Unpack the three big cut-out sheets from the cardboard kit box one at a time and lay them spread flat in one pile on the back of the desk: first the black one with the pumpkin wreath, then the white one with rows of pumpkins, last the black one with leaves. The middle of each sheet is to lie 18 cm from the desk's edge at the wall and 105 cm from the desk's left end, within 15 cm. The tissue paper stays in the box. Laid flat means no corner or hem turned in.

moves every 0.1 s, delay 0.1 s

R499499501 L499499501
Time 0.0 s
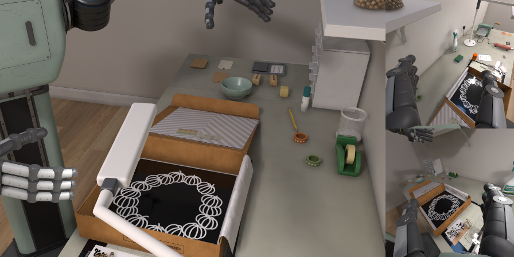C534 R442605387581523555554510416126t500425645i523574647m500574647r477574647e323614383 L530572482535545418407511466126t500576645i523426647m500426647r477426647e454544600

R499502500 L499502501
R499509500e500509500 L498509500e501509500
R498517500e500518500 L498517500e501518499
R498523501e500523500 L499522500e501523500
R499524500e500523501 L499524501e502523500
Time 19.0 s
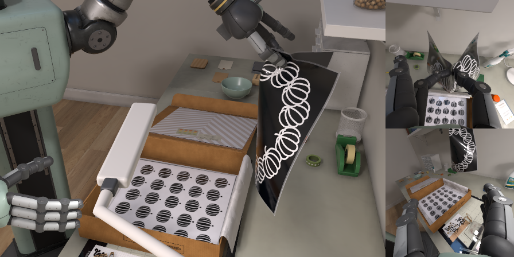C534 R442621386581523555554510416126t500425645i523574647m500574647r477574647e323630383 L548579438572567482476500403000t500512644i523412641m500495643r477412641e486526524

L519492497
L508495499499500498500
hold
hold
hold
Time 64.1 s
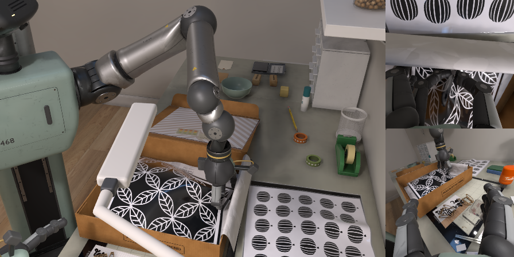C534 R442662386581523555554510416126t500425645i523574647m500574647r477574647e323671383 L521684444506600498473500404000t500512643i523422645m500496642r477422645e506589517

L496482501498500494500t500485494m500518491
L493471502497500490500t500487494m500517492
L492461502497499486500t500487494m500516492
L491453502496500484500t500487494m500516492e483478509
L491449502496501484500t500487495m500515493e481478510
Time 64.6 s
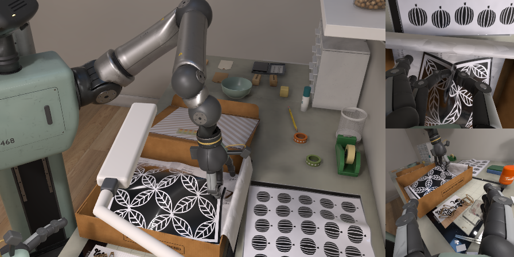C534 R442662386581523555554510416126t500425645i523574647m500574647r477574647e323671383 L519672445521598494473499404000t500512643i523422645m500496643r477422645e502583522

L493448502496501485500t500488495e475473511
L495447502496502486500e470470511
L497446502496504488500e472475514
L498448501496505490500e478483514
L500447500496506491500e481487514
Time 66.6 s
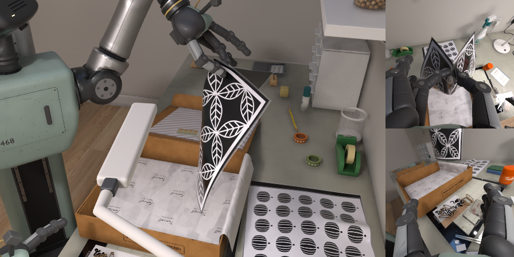C534 R442662386581523555554510416126t500425645i523574647m500574647r477574647e323672382 L518589445563568463449500414000t500513644i523422645m500495643r477422645e472561543

L499499501
hold
hold
hold
hold
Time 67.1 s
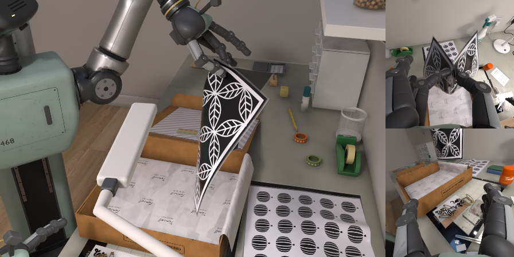C534 R442662386581523555554510416126t500425645i523574647m500574647r477574647e323672382 L518589445563568463449500414000t500513644i523422645m500495643r477422645e472561543

hold
hold
hold
hold
hold
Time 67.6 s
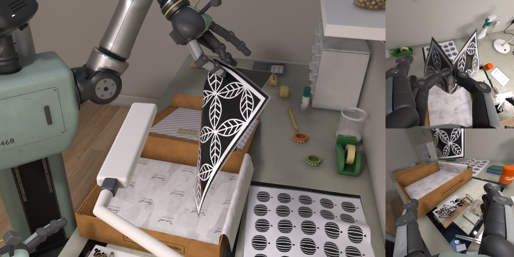C534 R442662386581523555554510416126t500425645i523574647m500574647r477574647e323672382 L518589445563568463449500414000t500513644i523422645m500495643r477422645e472561543

hold
hold
hold
hold
hold
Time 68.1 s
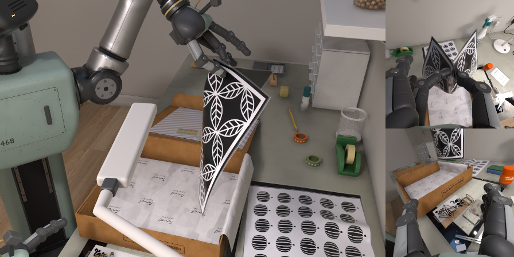C534 R442662386581523555554510416126t500425645i523574647m500574647r477574647e323672382 L518589445563568463449500414000t500513644i523422645m500495643r477422645e472561543

hold
hold
hold
hold
hold
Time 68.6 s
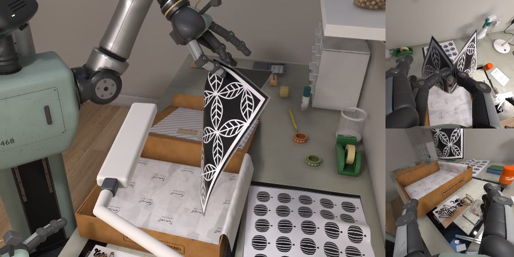C534 R442662386581523555554510416126t500425645i523574647m500574647r477574647e323672382 L518589445563568463449500414000t500513644i523422645m500495643r477422645e472561543

hold
hold
hold
hold
hold
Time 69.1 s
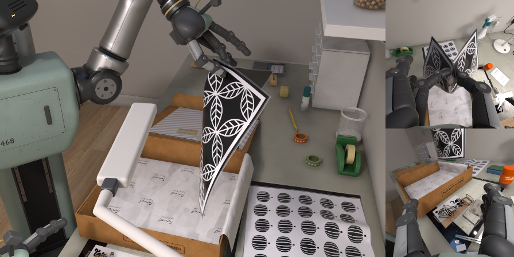C534 R442662386581523555554510416126t500425645i523574647m500574647r477574647e323672382 L518589445563568463449500414000t500513644i523422645m500495643r477422645e472561543

hold
L508499499500499500500
L518499497499498499500
L530500494499498499500
L538500492499497498500
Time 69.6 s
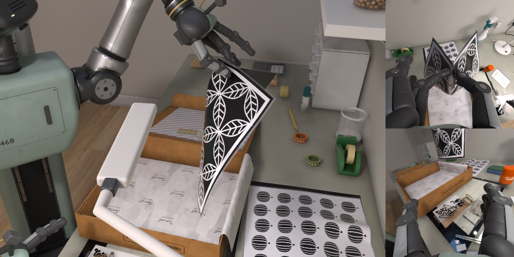C534 R442662386581523555554510416126t500425645i523574647m500574647r477574647e323672382 L522589444564568463450500413000t500513644i523422645m500495643r477422645e472561542

L545501490499496498500e515504480
L546503489499496498500e516505478
L545512490499494498500e516506477
L541521491499493498500
L532533493499491499500
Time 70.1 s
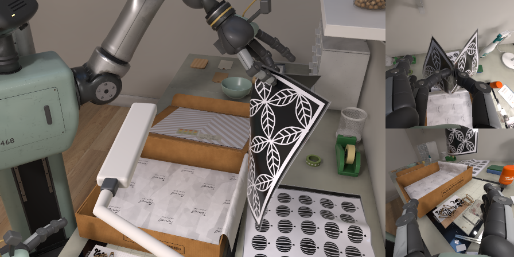C534 R442662386581523555554510416126t500425645i523574647m500574647r477574647e323671383 L545591439568566467457500410000t500513644i523422645m500495643r477422645e480563531

L523541495500490500500
L519546496500491501500
L518545496500492501500
L524543495501493502500e519517477
L529538493501495502500e525524477
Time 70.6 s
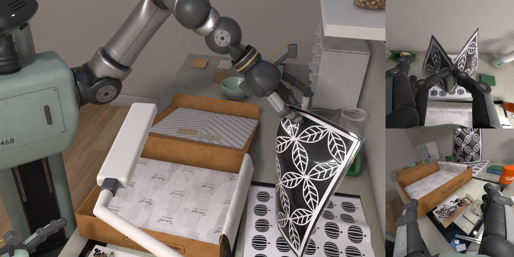C534 R442662386581523555554510416126t500425645i523574647m500574647r477574647e323671383 L560614435572567479472500404000t500513644i523422645m500495643r477422645e487568521

L535535492e524525479
L538531493500499501500e522526481
L539530492500500502500e524532481
L538531493e523533480
L534534493500500501500e516528480
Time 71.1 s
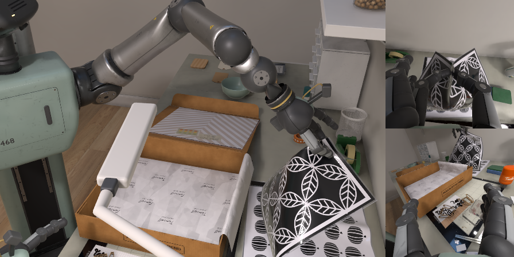C534 R442662386581523554554510416126t500425645i523574647m500574647r477574647e323671383 L579633430570570483477500403000t500513644i523422645m500495643r477422645e500582511

L530534494500500501500
L526536494500500501500
L523538495500500501500
L519539496500500501500
L516538497500500501500
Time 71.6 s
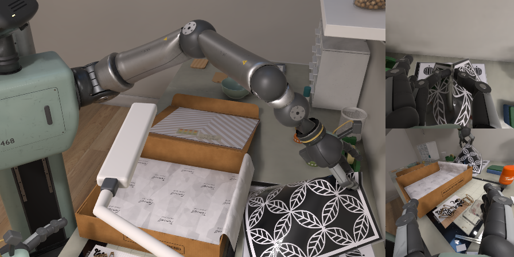C534 R442662386581523555554510416126t500425645i523574647m500574647r477574647e323672383 L596653426567572484477500403000t500513644i523422645m500496643r477422645e506595500

L515538498t500487495
L514537498500501501500
L513536498e506529485
L511533497500500501500t500487494m500516492
L509527498
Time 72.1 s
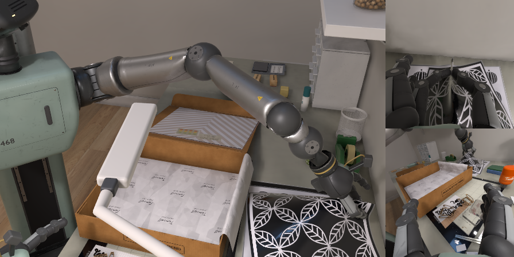C534 R442662386581523555554510416126t500425645i523574647m500574647r477574647e323672383 L604673425566574484476500403000t500512644i523422645m500495644r477422645e510608493

L505517499m500516492e497510484
L502507501t500493497i500494497m500508496r500494497e496501489
Lt500504500i500483491m500494501r500483491e498501493
Lt500512501i500480488m500483503r500480488
Lt500512500i500484489m500483502r500484489
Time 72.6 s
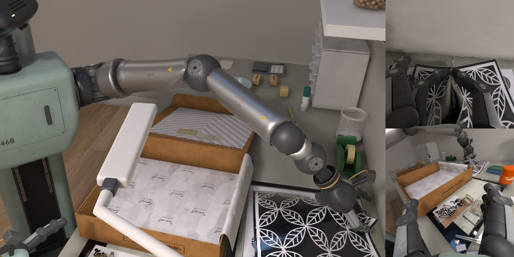C534 R442662386581523555554510416126t500425645i523574647m500574647r477574647e323671383 L608683424565574484477500403003t500513644i523416642m500493644r477416642e509612488

Lt500510500i500489491m500485502r500489491
Lt500507499m500491500
Lm500495500
Lt500501499m500500499
Lt500494499i500501501m500510498r500501501
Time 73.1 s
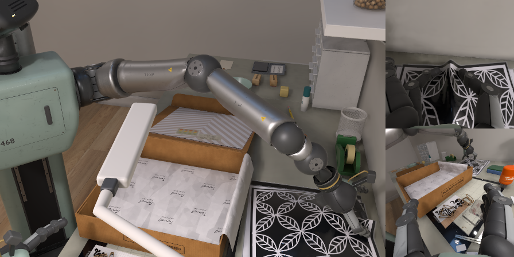C534 R442662386581523555554510416126t500425645i523574647m500574647r477574647e323671383 L608683424565574484477500403037t500528645i523398630m500473647r477398630e509612488

Lt500487497i500504504m500519495r500505504
Lt500483496i500506505m500524492r500506505
Li500506505r500506505
Lt500492498i500506505m500508498r500506505
L499497501t500497500i500505504m500502501r500506504
